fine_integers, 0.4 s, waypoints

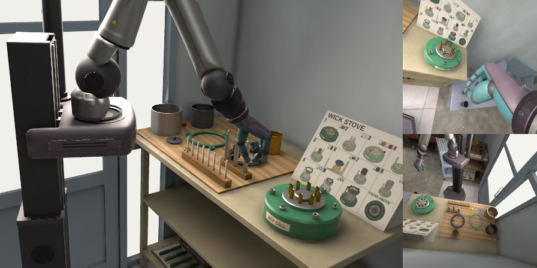R 450 -141 299, 0 0 -100, 100 0 0, 0, tips 16 37 122, 17 55 123, 6 43 73, -10 40 65, -22 40 58. Base. Camera 64 -1126 776, 22 90 -37, 97 -22 6
45012,-14092,29897,-22207,-22205,31,0,1590,3660,12212,1672,5503,12278,648,4342,7254,-1007,4024,6480,-2161,3963,5817,0,0,0

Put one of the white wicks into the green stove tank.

45032,-14074,29991,-22211,-22216,24,862,1488,2956,12407,1485,6359,12474,630,4343,7471,-1009,4027,6567,-2146,3976,5901,0,0,0
